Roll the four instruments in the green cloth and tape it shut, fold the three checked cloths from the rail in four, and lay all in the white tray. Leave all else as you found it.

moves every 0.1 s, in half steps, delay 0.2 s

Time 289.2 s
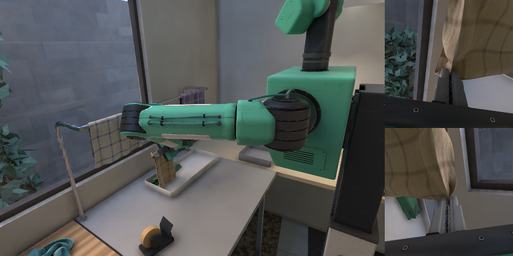C521 R464630527430554546456416532005e585596544 L446632500434554552544584468002e460551396

hold
hold
hold
hold
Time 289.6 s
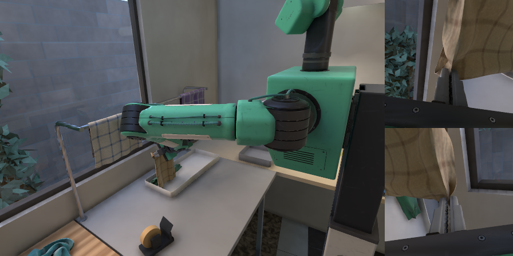C521 R464630527430554546456416532005e585596544 L446632500434554552544584468002e460551396

hold
hold
hold
R500500500 L500500500
R497504503 L495502504
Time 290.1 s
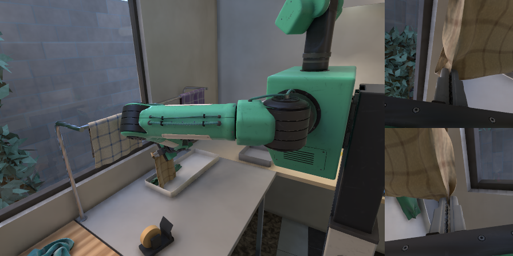C521 R464630527430554546456416532005e585596544 L446632500434554552544584468002e460551396

R490508507 L490506509
R486510508500498500500 L488510510
R492518502499498498500 L495518504498498499500
R505526494499500496500 L505524496497498497500
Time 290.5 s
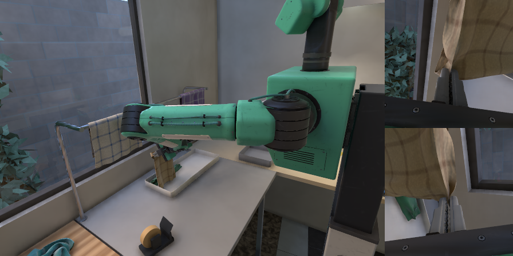C521 R462631528430554546456416532005e585597544 L445632501434554552544584468002e460552396

R515528487496500495500 L515528489496500495500
R523526485496500495500 L521528485496500495500
R524526484496500493500 L523526485496500493500e502506508
R524526484493500492500e504504499 L524526484495500491500
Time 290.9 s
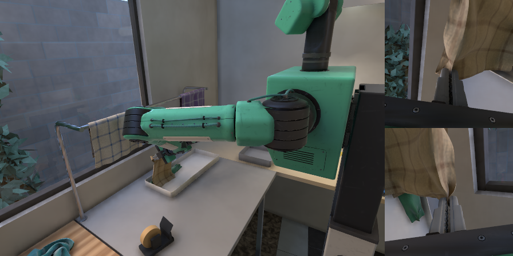C521 R462637527431557545453418533005e585598542 L445638501435557550547582467002e461555397

R524526484493500492500e504500499 L524526484493500492500
R522526483495500491500 L524526482493500492500
R524530482495500491500 L526530482493500492500
R524526482493500492500 L524528482495500491500
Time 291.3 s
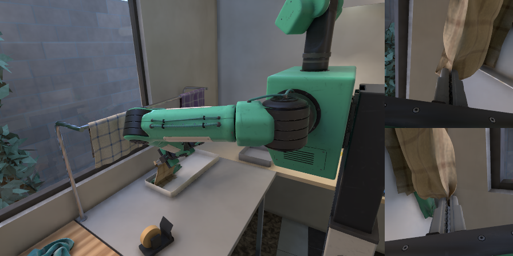C521 R466642525434562543450421536005e587599543 L449643498438562548551579464002e461556398

R524526484493500492500 L524526484495500491500
R523526485493500492500 L523526485493500492500
R524526484493500492500 L524526482493500490500
R524526484495500491500 L524526482493500490500
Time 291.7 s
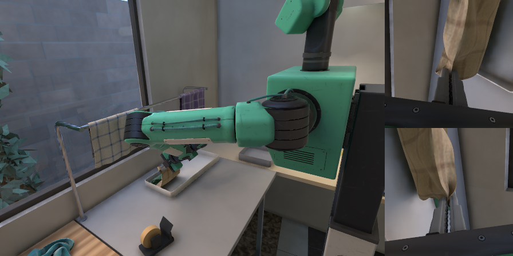C521 R472649521439569539444427540005e588602542 L454650495442568545556573461002e461558397

R524526482495500491500 L524526482493500492500
R524526482493500492500 L524526484495500491500
R524526484493500492500 L524526482495500491500
R524526484493500490500 L524526482493500492500
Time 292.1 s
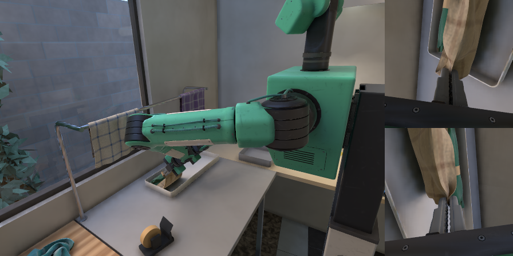C521 R476655518443574536439433543005e590604541 L459656491447574541561567457002e461560397

R524526482495500489500 L524528482493500492500
R523526485495500491500 L521526485493500492500e504510507
R510526493493500490500 L508524493493500490500e504502511
R497526503490500488500 L497524503492500488500e505498517
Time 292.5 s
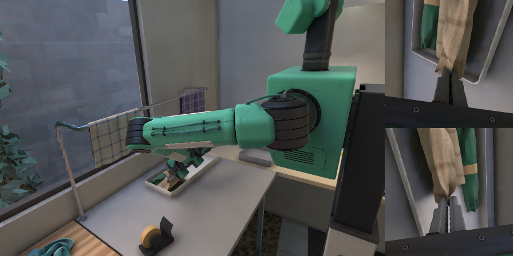C521 R481661515448579533436439546005e591606540 L463662488452579538564561454002e462563397

R486522510490500486500 L486522510492500486500e507506515
R479518515492500486500 L479518515492500486500e506516506
R477516513492500488500 L479518515492500488500e507524508
R479518515492502488500 L479520513492500488500e508522512
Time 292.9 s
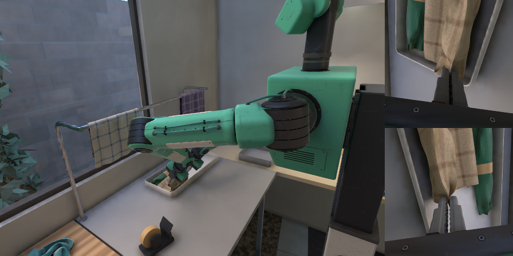C521 R481667515456585527430448549005e589606539 L463668488459585533570552451002e463564399

R481520514492500488500 L479518515493500490500
R482520516493500490500 L479518515493500490500
R483518513493500492500 L483518512493500490500
R486514510493500492500 L486516508493500492500
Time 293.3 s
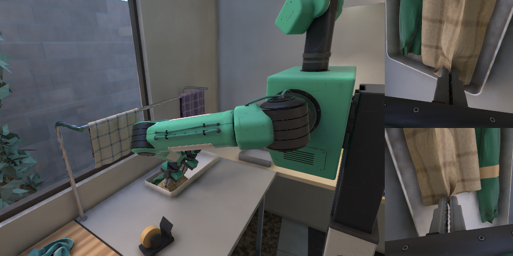C521 R476672518464591522426458552005e583605536 L458673491468591527574542448002e464568402

R491510505496500493500 L491510505496500495500
R497506503 L495504504499500496500
hold
R502498499
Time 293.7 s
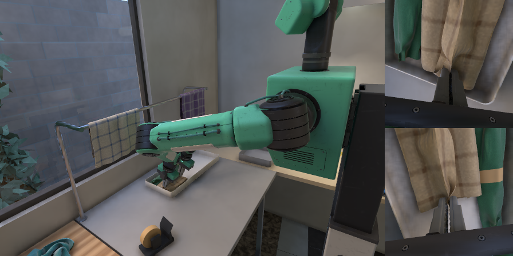C521 R473675520469594518424465554005e578604534 L455677494473594523576535446002e466570405

hold
hold
R501494498 L501496498501500502500
R503492497501500502500 L503492497
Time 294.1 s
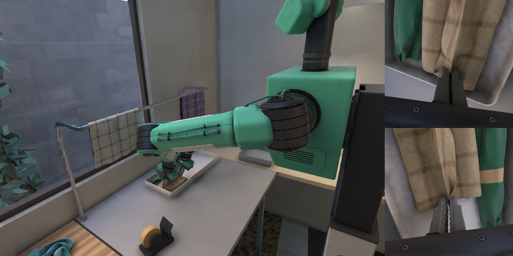C521 R472676521470594518423465554005e578604533 L455677494474594523577534446002e466571405

R507486496501500504500 L508486493503500503500
R510478493504500505500 L510480493504500507500
R512470492505500509500e513492515 L512472490505500509500
R512466490507500510500 L514466490507500510500
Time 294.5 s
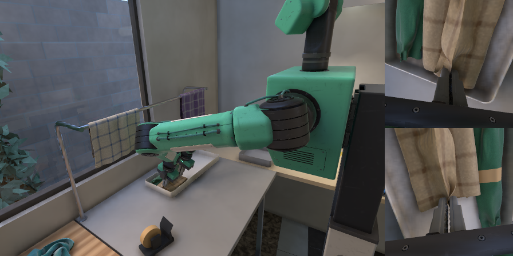C521 R473674520468593518424463554005e579604534 L456675494472593524576537446002e465570404

R508458491508500512500 L512460492508500514500
R505454494509500516500 L507454496511500515500e491476492
R497450503511500515500 L496450501511500515500e493478490
R492452509511500515500 L492452507511502515500e495486489
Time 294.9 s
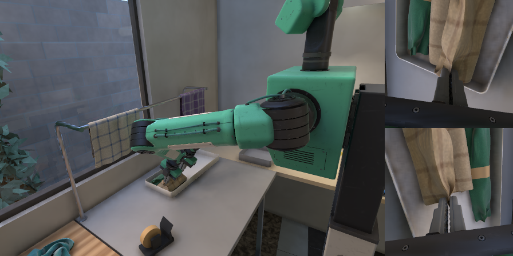C521 R475668519462590523427456552005e583603538 L458669492465589529573545448002e463566401

R486450508511500515500 L488452508511500515500e496486495
R484454509511500515500 L486454508511500515500
R483452512511500515500 L485452511511500515500
R485452511511500515500 L485452513511500515500
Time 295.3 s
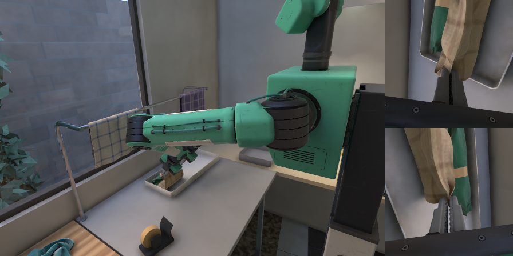C521 R473657520452582529433444548005e585601541 L456659493456582536567557452002e462561398

R485452513511500515500 L485452511509500516500
R483452513511500515500 L483454512509500516500
R481454512511500515500 L481454512511500515500e499486502
R479456513511500515500e490488503 L479456515510500514500e499486502
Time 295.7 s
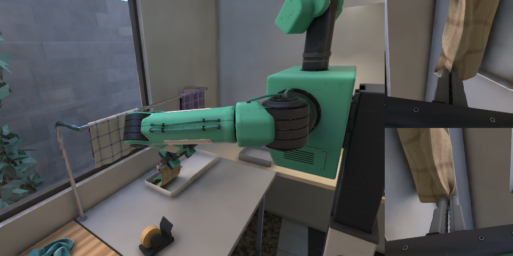C521 R469646523442573536441432542005e585599542 L452648496446572542559569458002e461558396

R477456515510500514500 L479456515510500514500
R477456515508500514500 L477456515510500514500
R477458515508500514500 L479458515508500514500
R477456515510500512500 L477456515508500512500
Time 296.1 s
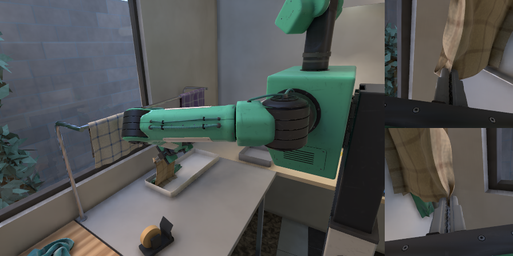C521 R464637526435564542448423537005e584596543 L447638500439563548551578463002e460555396

R479460515510500512500 L480458517508500512500
R481466514507500510500 L481464514507500510500
R485470511505500509500 L485470511507500508500e502494506
R488476508504500507500 L488476508506500506500e502494506
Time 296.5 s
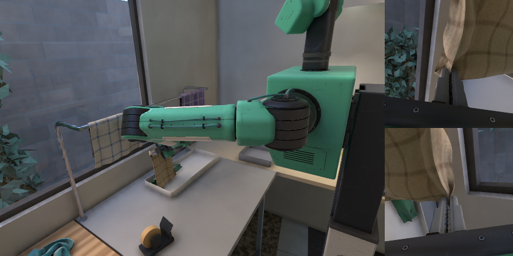C521 R460630529430556545454417532005e583594544 L443631503434556551545583467002e460553396

R494484506504500505500 L493484504504500505500
R497490503 L496492501
L500494500501500502500
hold
